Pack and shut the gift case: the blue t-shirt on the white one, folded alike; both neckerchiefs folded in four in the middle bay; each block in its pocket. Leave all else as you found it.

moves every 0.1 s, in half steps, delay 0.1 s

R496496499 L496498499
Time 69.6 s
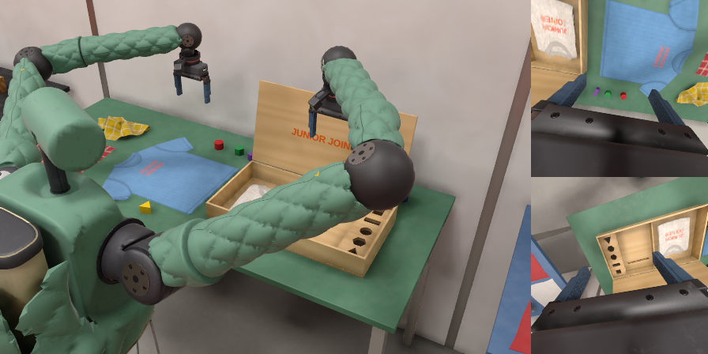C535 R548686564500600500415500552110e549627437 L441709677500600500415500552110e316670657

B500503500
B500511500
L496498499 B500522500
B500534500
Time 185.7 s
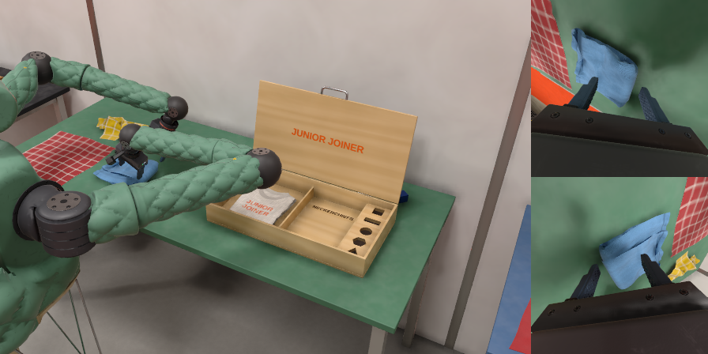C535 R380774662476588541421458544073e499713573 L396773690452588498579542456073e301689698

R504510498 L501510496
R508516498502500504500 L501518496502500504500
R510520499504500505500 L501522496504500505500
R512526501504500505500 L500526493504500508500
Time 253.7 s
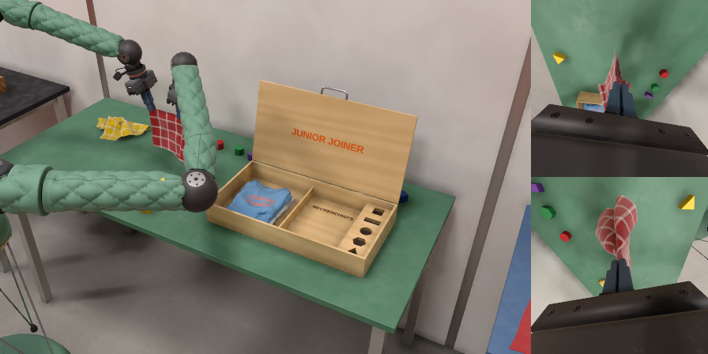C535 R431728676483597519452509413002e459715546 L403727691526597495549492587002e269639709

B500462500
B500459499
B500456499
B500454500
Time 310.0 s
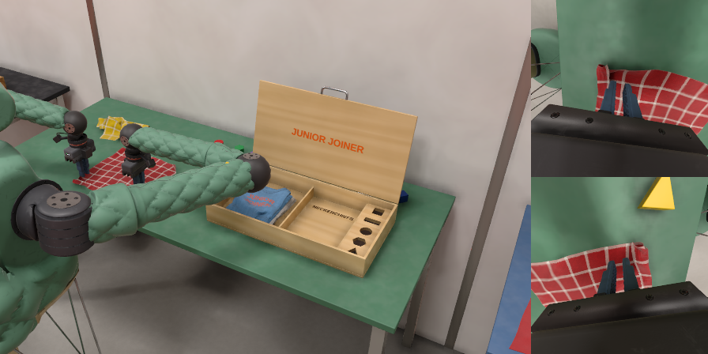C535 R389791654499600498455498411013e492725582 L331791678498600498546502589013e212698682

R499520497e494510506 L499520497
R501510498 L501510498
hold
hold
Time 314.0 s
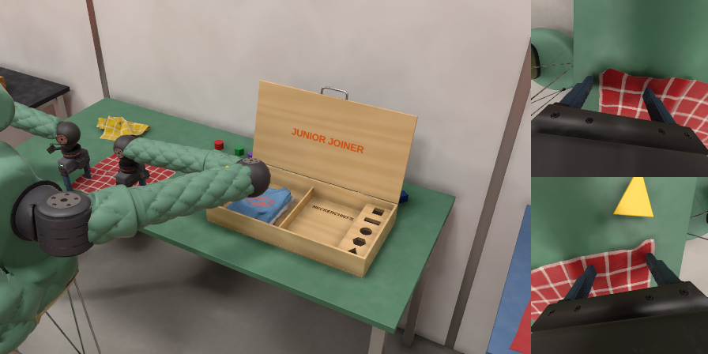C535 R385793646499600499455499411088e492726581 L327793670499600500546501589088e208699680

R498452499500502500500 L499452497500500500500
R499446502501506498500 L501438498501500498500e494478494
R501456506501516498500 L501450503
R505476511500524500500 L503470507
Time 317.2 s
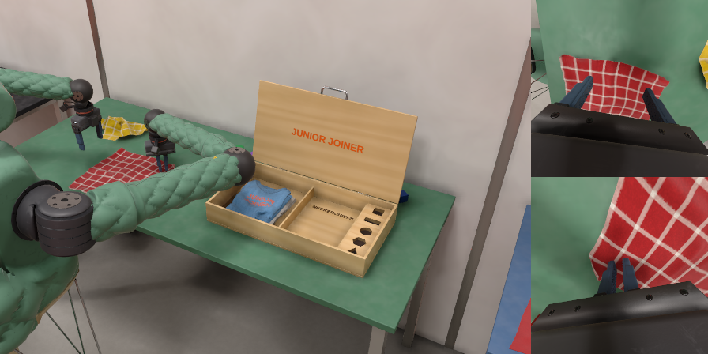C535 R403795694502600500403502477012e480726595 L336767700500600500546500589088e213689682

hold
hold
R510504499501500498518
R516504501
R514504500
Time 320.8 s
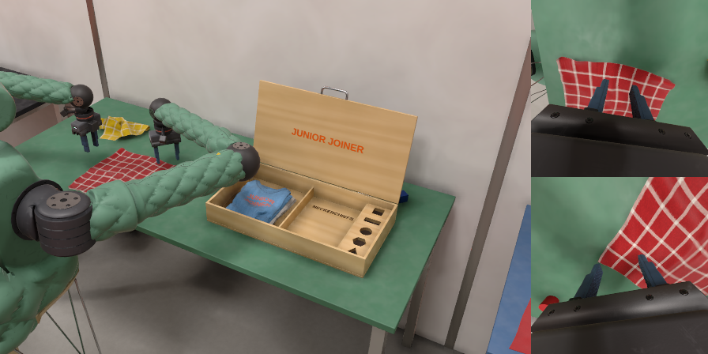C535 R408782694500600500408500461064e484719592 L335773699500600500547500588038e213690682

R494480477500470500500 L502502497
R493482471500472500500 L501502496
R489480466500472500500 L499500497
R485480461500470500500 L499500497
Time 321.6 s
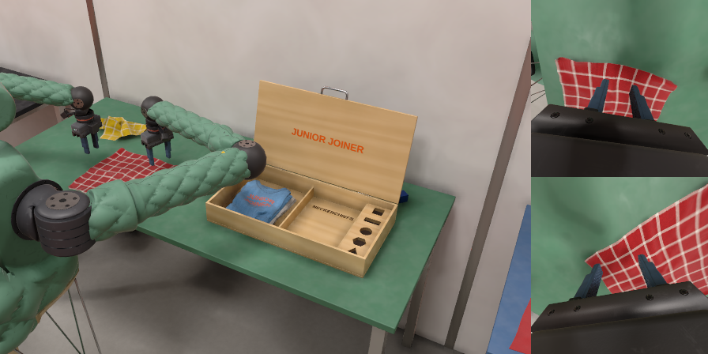C535 R403774678500600500435500424064e490715586 L335774699500600499547500588038e213691682

R480480446500472500500 L499500497
R483480450500474500500
R484482456500478500500
R487486465500482500500
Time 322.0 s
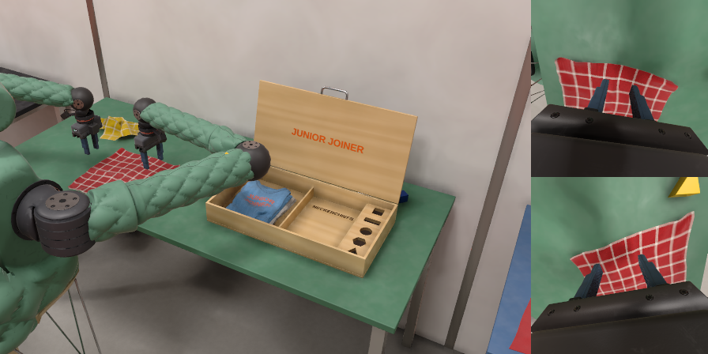C535 R399771669500600501448501415064e492713583 L335775699500600500547500588038e213691682

R493490474499488502500 L501498498
R497494486
R499496494500498500500
hold
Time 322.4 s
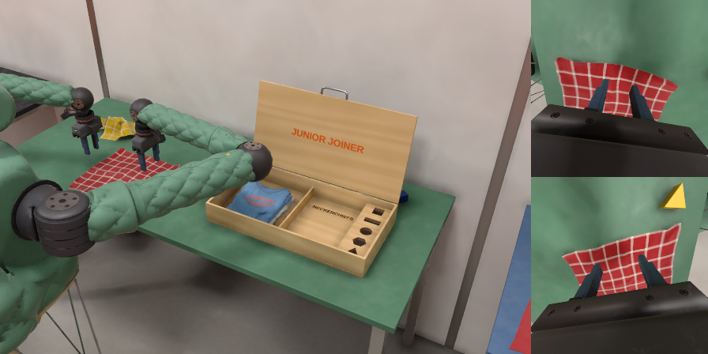C535 R398770666500600500453500412064e493713582 L335775699500600500547500588038e213691682

hold
R501508498500500500474 L501504496
R503524499 L501514498
R503542499e493520507 L502526501
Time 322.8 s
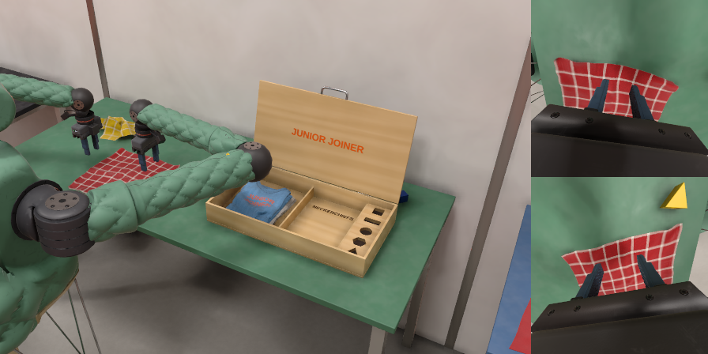C535 R398774666500600500453500412038e493715582 L335777699500600500547500588038e214691682

R503556499 L502536501
R502562501 L501544498
R503562499 L501546498
R503560499 L499548497502498501500e518516512
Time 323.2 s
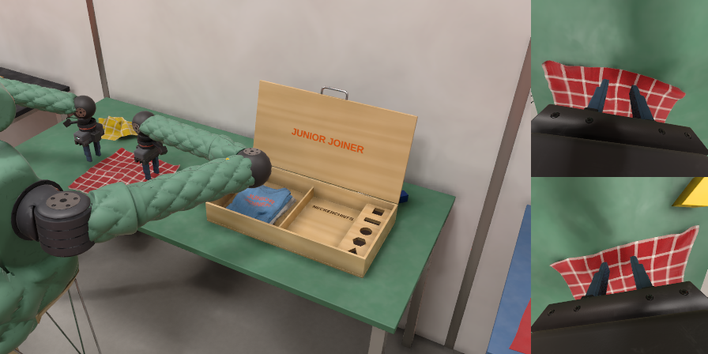C535 R399786667500600500453500412038e492721582 L336786699500600499547501588038e215695684

R501558498500498500500 L499550497e524512514
R499542497 L502542497
R499524497 L501526498
L499510497
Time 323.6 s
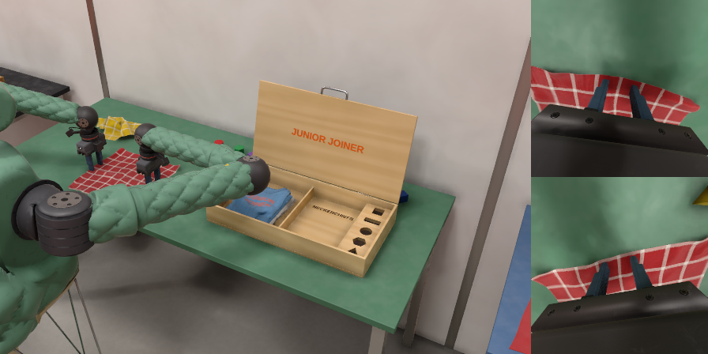C535 R399795667500600500454500411038e492725582 L336795699500600500546500589038e218697685

hold
R501506498
hold
R499506497500500500497 L498506499500500500497
hold
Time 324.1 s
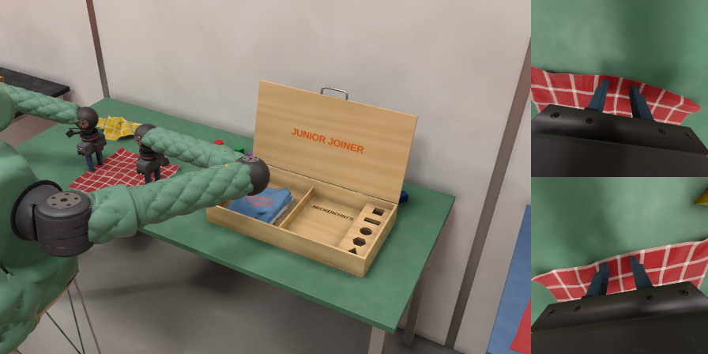C535 R399795667500600500454500411038e491726582 L336795699500600500546500589035e218697685

L498506496500500500497
R501506498502502501497
L499506497500500500497
R501506498500500500497
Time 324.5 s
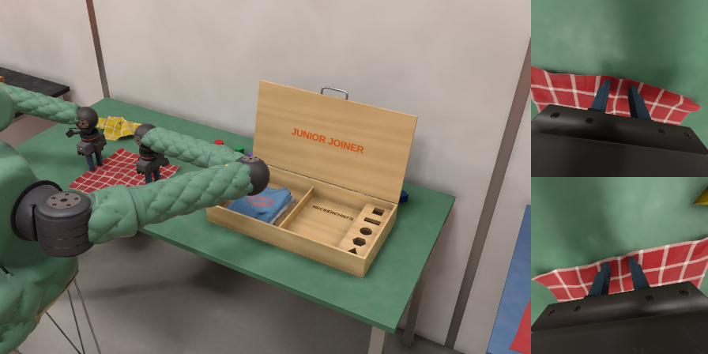C535 R399795666500600500454500411033e492726582 L336795699500600500546500589029e218697685

L498506499500500500497
R501506498500500500497
L499506497500500500497
R499506497500500500497
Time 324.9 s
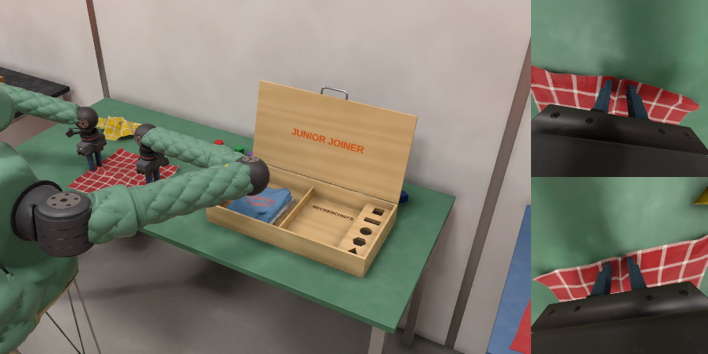C535 R399795667500600500454500411027e491726582 L336795699500600500546500589024e218697685

L499506497500500500497
R501506496502500501497
L498506496500500500497
R501506498500500500497
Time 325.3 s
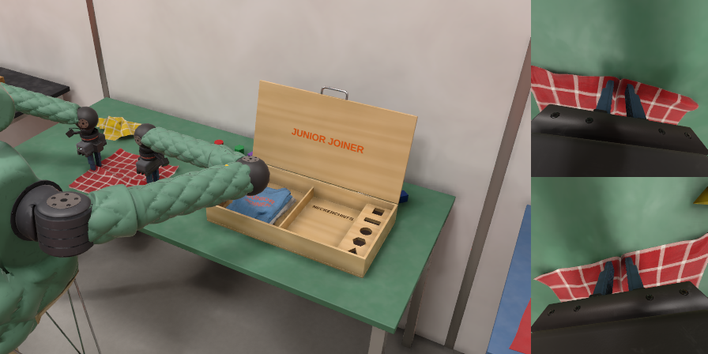C535 R399795667500600501454500411022e492726582 L336795699500600500547500588019e218697685

L498506499500500500497
R501506498500500500497
L499506497500498500497
R502506497500500500497
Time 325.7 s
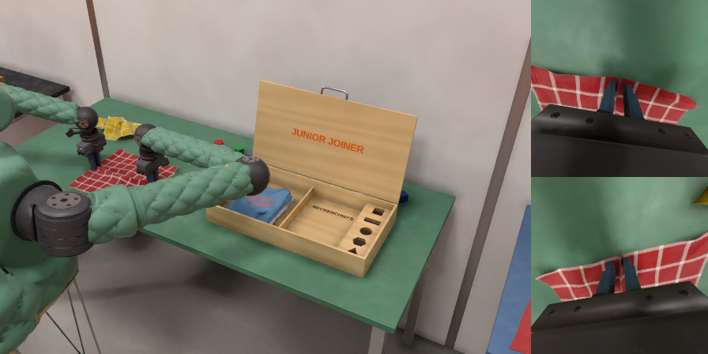C535 R399795667500600500454500411016e491726582 L336795699500600500547500588013e218697685

L499506497500500500497
R499506497500500500497
L499506497500500500497
R501506498500500500497
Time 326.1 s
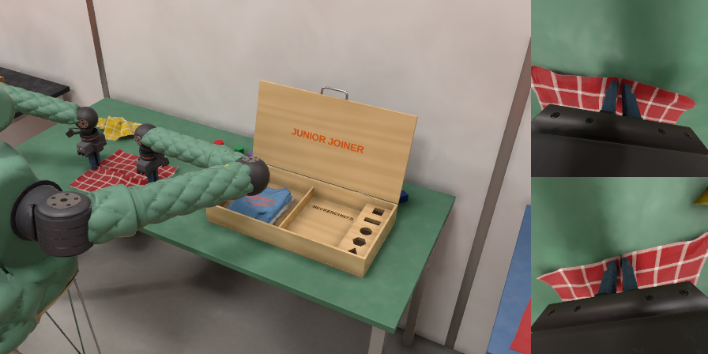C535 R399795667500600500454500411011e491726582 L336795699500600500546500589007e218697685

hold
R501506498502502501497
L498506499500500500497
R502506497500500500500
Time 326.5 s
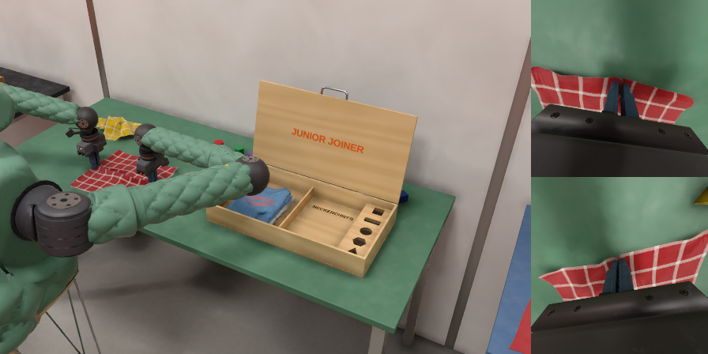C535 R399795667500600500454500411002e492726582 L336795699500600500546500589002e218697685

hold
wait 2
R502494497 L498494499
R502480497 L498480499
R502460497 L498460499
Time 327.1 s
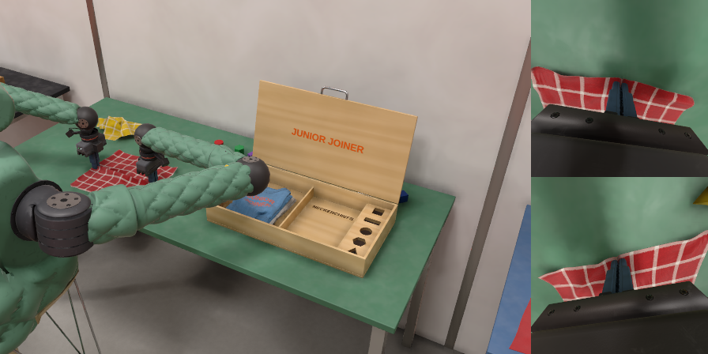C535 R399794667500600500454500411002e492725582 L336794700500600500546500589002e217697685

R502442497e503470502 L501442498
R504434498 L504434498
R504434501 L506432499e504476501
R507432504 L508432503e511476502
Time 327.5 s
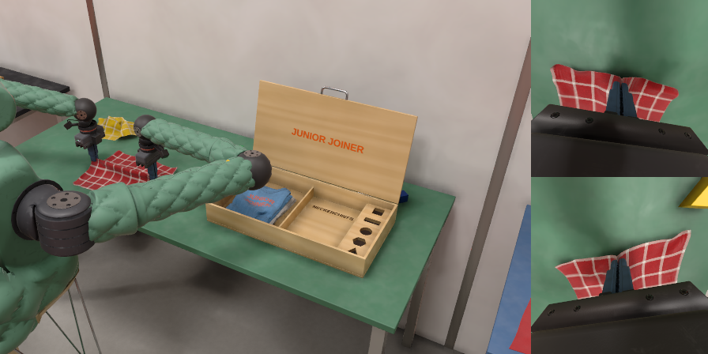C535 R400783667500600500454500411002e493718582 L336783700500600500546500589002e215693683

R510436507 L510434507e512478503
R516436513 L516436513500500500500e517480507
R519440518503500499500 L521438519e522482510
R523442523 L523444523503500499500e528482512
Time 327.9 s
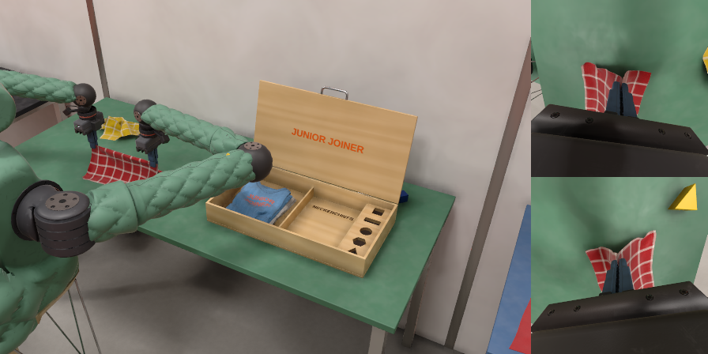C535 R402769669500600500454500411002e493711582 L339769702500600500546500589002e216688683

R528444526 L526446527e528478512
R531446530503500499500 L531446530503500499500
R531452533504500498500 L532452531504500498500
R535458535504500498500 L535456535
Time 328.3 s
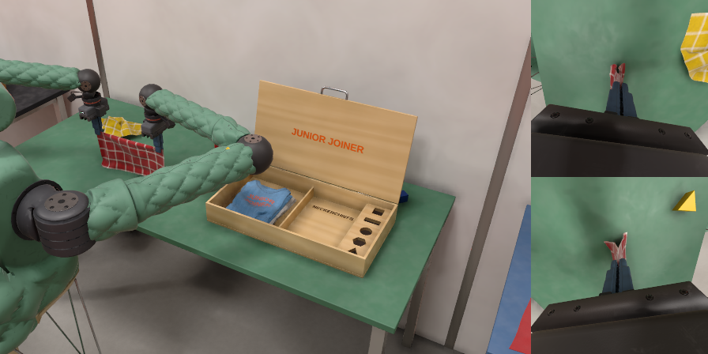C535 R409757677501600503454503411002e493705582 L345757710501600503546497589002e221683685

R537464539504500498500 L537464539504500498500
R539478543505500496500 L541478544507500497500
R542490545508500496500e491496513 L543490548507500497500e552492520
R545496549508500496500e492498512 L546494550508500496500e556494520
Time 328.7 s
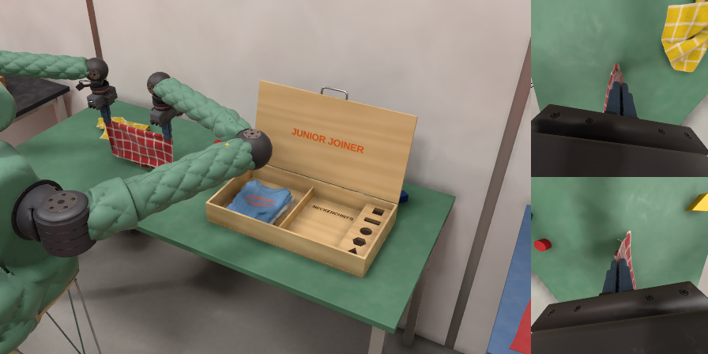C535 R417752687503600506454507411002e492702583 L354752720503600506546493588002e230681688

R544498546509502497500e491502513 L546496547511500495500e550500519
R542498545511502495500 L543498548511502495500e550504519
R541496544512502493500 L541496546511502495500e548504518
R537496541512502493500 L538496544511500495500e547506516
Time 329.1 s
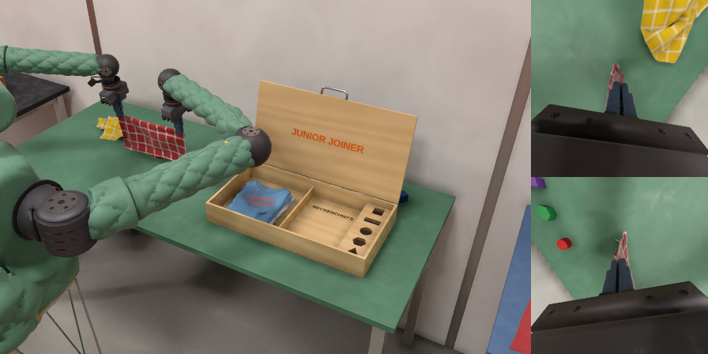C535 R425752696506599512453513412002e492701584 L362752730506599512547487587002e238680691

R532496535511500495500 L535496538511500495500e543506514
R526496527508500496500 L526496529508502496500e536506512
R516498515 L518496519505502496500
R507496507 L509496508504500498500
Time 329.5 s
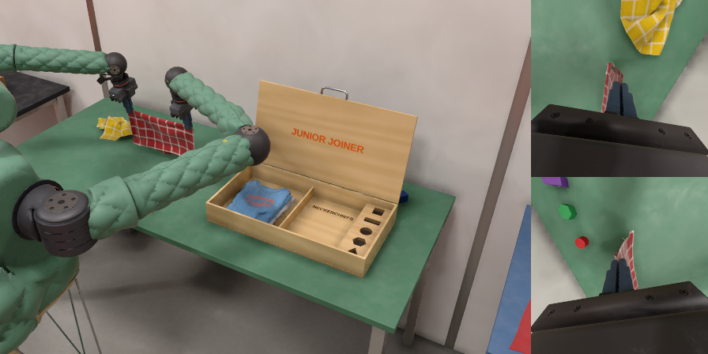C535 R432752704510598517454520414002e491701585 L368752738509598517547481586002e243680693

R502496501503500499500
hold
hold
hold
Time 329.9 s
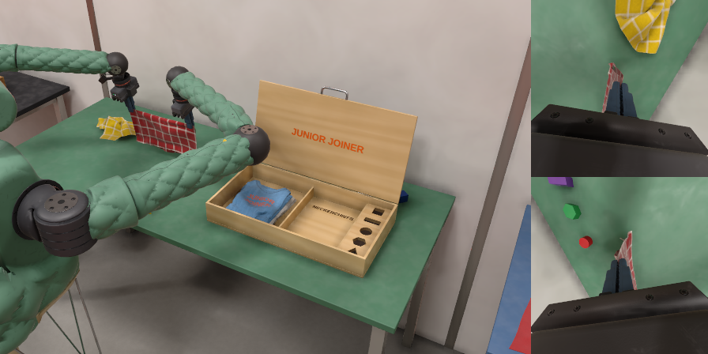C535 R432752705510598518454521414002e491701585 L369752739510598518547479586002e243680693

hold
hold
hold
hold
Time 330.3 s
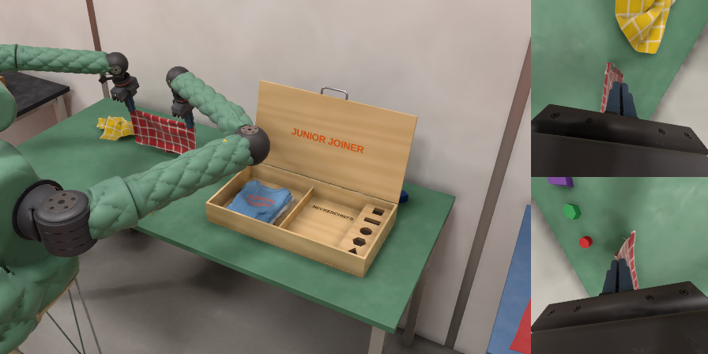C535 R432752705510598518454521414002e491701585 L369752739510598518547479586002e243680693

R499504494504500498500 L499502494504500498500
R497512491508500496500 L497510491508500496500
R494520484512500493500 L492518483512500493500
R489522476514500493500 L489522476514500493500
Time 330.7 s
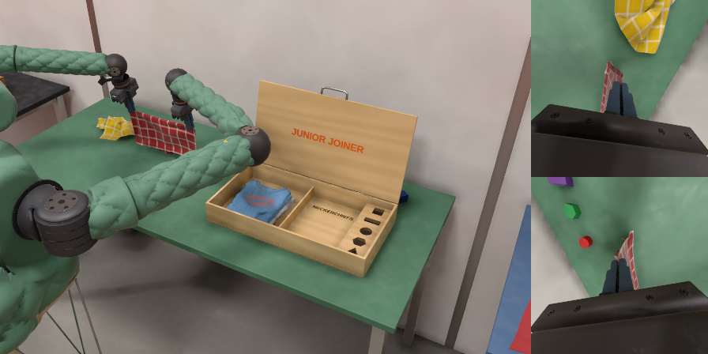C535 R432754704512597522454525415002e492702583 L369754738512597522546475585002e240681692

R485524471514500493500 L485526468514500493500
R483524467512500493500 L483524465512500493500
R479520462511500495500 L479520462511500495500
R479516460511500495500 L479516462509500494500e480510494
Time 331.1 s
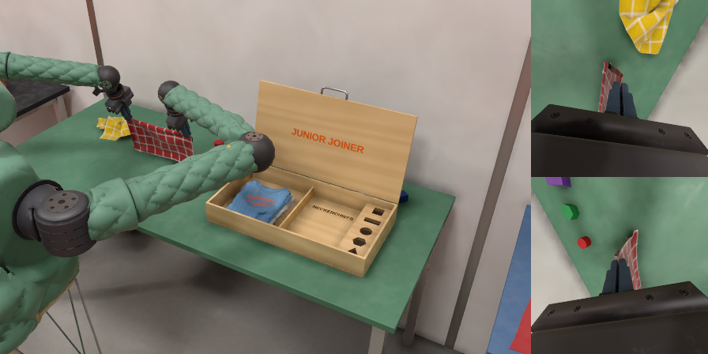C535 R428760698517593531456536418002e496705579 L365760731517593531544464582002e232685690

R480512458508500496500 L479512460508500496500
R478512457507500497500e504510493 L478510457507500497500
R477514458504500498500 L478512457507500497500
R478516457504500498500 L477516458
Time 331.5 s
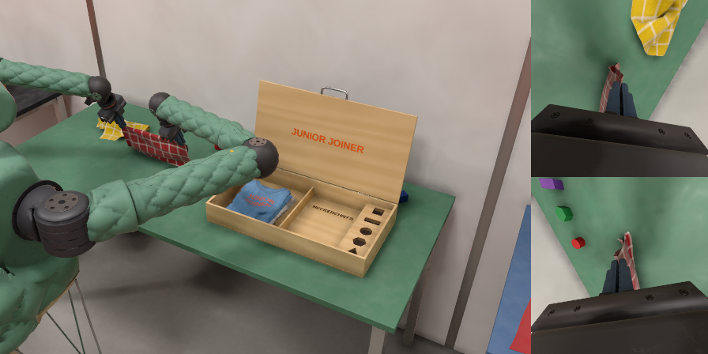C535 R423764688520591537457542420002e498706575 L360763722520590538543457580002e226686688

R479520460504500498500 L477520458504500498500
R480522461504500498500 L479520460
R479524462 L482522462503500499500
R479526462503500499500 L481526463503500499500
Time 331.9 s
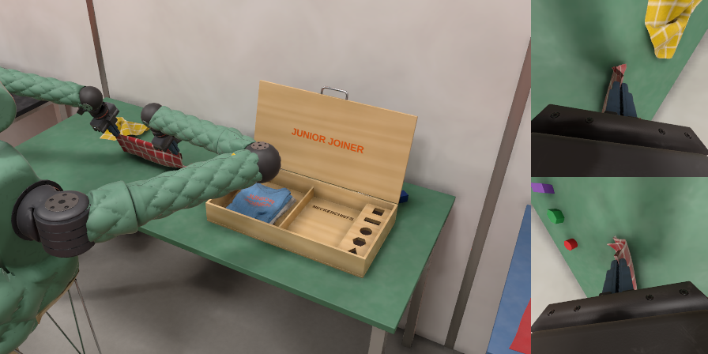C535 R419768681521589539458545421002e499710573 L356768715521589539542455579002e221690686

R483530465e501518498 L481530463e496512499
R483532465501500498500 L481532463501500498500
R484530466 L483528467
R483532465 L482532466
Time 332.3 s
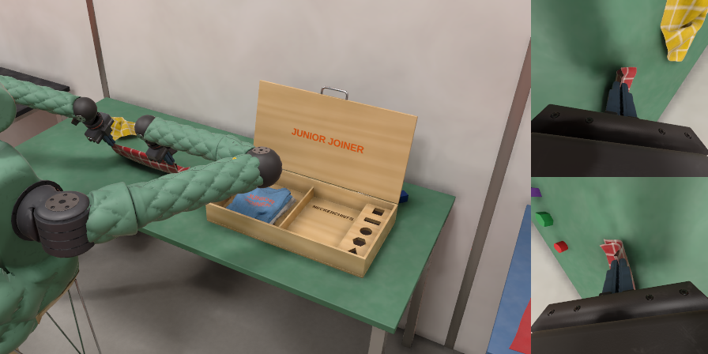C535 R414776673522589540458546422002e500713572 L351776707522589541542454578002e217693685

R482532466503500499500 L482532466503500499500
R482530466 L483530465
R481530463 L483530465
R483528465 L483528465
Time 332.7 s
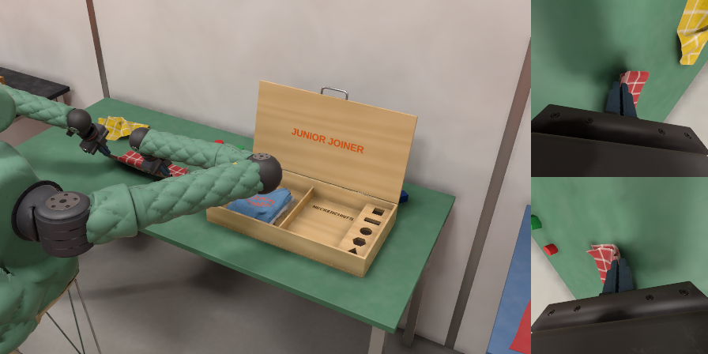C535 R410783666522588542458547422002e500718571 L347783700522588542542453578002e215697684

R481530463 L481528463e497510501
R482530466 L481528463e500514500
R482526469 L483526467e497514501
R485522471 L485524471
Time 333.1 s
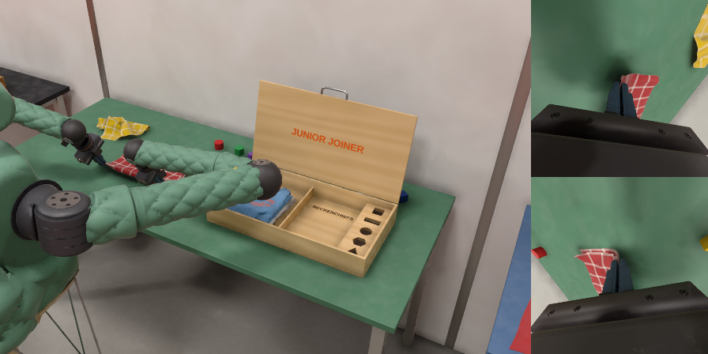C535 R407789659522588541458547422002e500723570 L344789693522588542542453578002e213700683

R488514478 L490514479
R492512483 L491510484
R497504491 L497504491
hold
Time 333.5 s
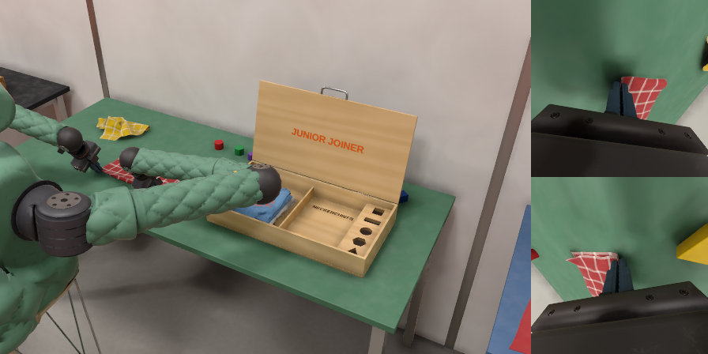C535 R404793655522588541458547422002e500725570 L341793690522588542542453578002e212702682

hold
L499496497
hold
hold
hold
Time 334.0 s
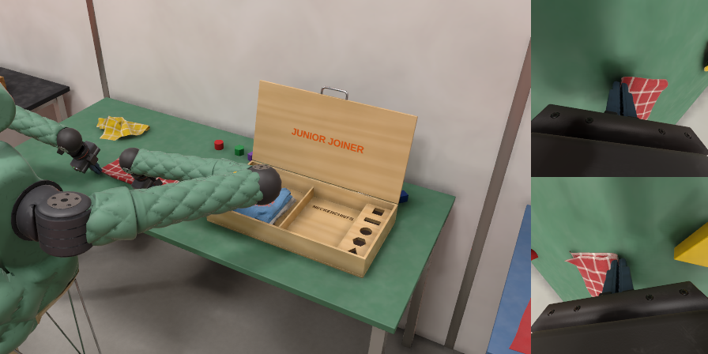C535 R405793655522588541458547422002e500725570 L341793690522588541542453578002e212702682

R499496497500500500520 L501496498500500500520
R499494497 L501494498
hold
hold
hold
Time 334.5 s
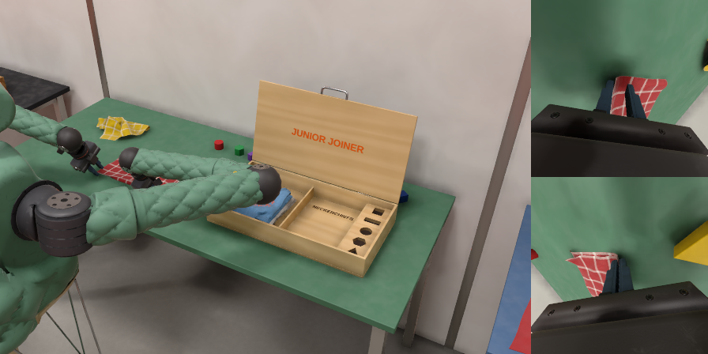C535 R404792655522588541458547422002e500725570 L341792690522588541542453578022e212701682

hold
hold
hold
R497486491495500504500e502488501 L494486487495500504500
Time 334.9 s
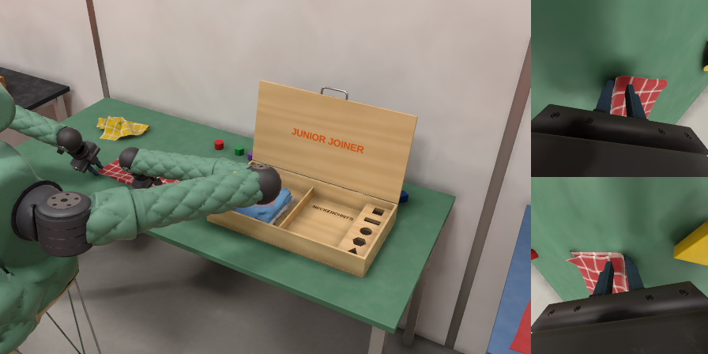C535 R404792655522588541458547422022e500725570 L341792690522588541542453578022e212701682

R492474480488500507500 L488474478488500507500
R490462479484502509500 L488462478484502509500
R489458481482506512500 L494456484482504512500
R493464488487514513500 L502460494483514511500
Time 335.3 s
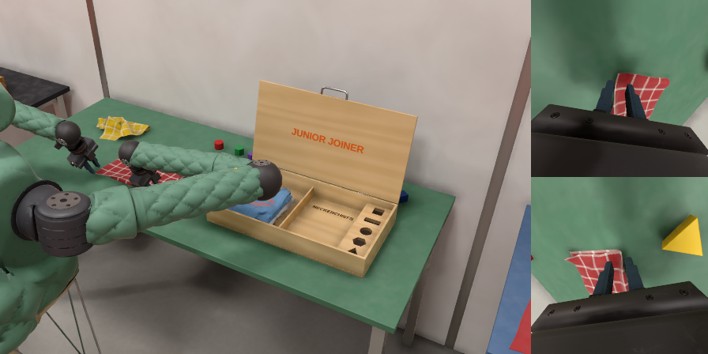C535 R402784651516594530452534419022e500720570 L340784686517594530547466581022e210697681

R495478497491524513500 L508472503486522510500
R492482502493528514500 L512478510489526509500
R491480503496528514500 L517478518489526509500e523478513
R488482504496528514500 L520476520489526509500e531476515
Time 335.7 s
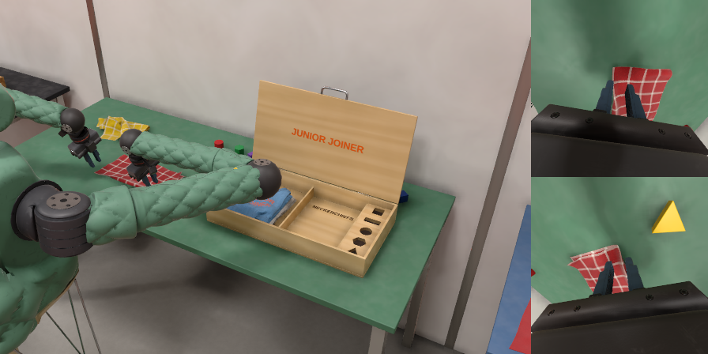C535 R401781652512596523436526427022e499721571 L342781688515597519562476575022e212693682

R487482506494528513500 L524474525490526508500e535478516
R483482508494530513500 L526476529490526508500
R482480509496530514500 L527476532489526509500
R481482511496528514500 L526478529489526509500
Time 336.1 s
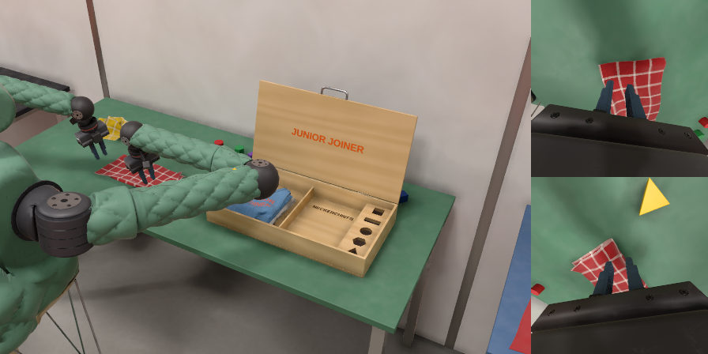C535 R397778654507598517420516442022e497723574 L347776695511599509577486563022e219689685

R481484511496528514500e485510519 L526478529489526509500
R479486510494528513500e484512521 L525482528492526509500
R478488512494530513500e484514521 L526484527492528509500
R481492511497528512500 L521490519490526508500
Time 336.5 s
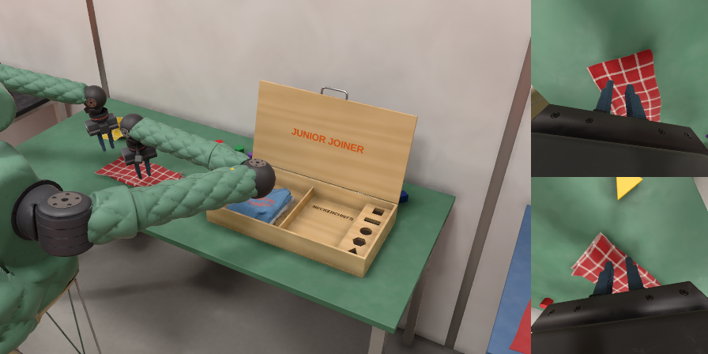C535 R393775657501599511408505461022e495725578 L352773702505600499588496546022e228686689

R482494512498528511500 L521494516491528506500
R482496512498528506500 L521496512495530504500
R482498512502528501500 L524496507497530501500e541500515
R482498512503528499500 L525498502497530501500e545500515
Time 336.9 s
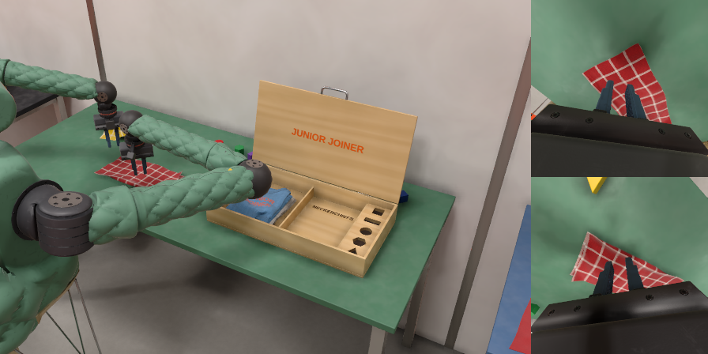C535 R389775661498599511402500481022e492728581 L357773705502600493596500526022e235686691

R481498514503530499500 L531500501497532501500e551504517
R482498517503528499500 L535500497496532499500
R482500517503528499500 L539502495496532499500
R482500517503528499500 L542502492497532501500
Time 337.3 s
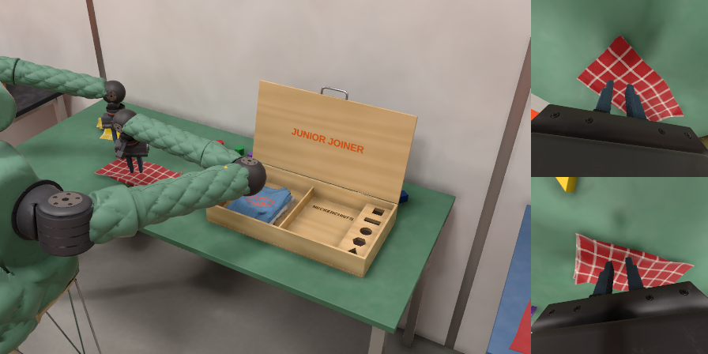C535 R384775665502599513400501505022e488729586 L365774705499599490600501499022e243686694

R477502516503528499500 L545502489497532501500
R477502516503528499500 L545504487497530501500e562506515
R477502516502528501500 L546508485497530501500e565508514
R479504517502528501500 L547508483496532499500e563510513
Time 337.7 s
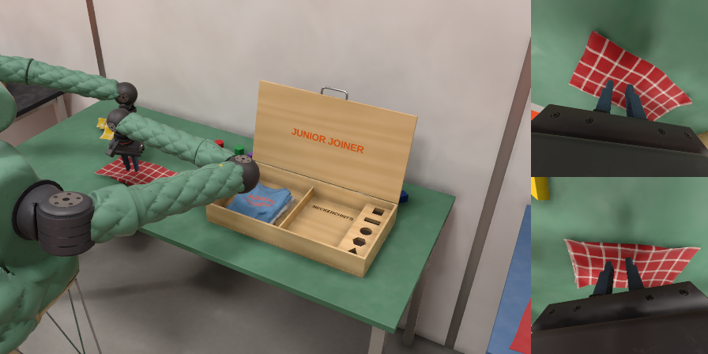C535 R380776669504599513403501524022e482731592 L374775703496599488598501479022e255686697

R478506519503528499500 L548510482496532499500
R479506517503526499500 L545508482498528499500
R481504514503522499500 L539508480498524499500
R486502510503516499500 L529506485498518499500
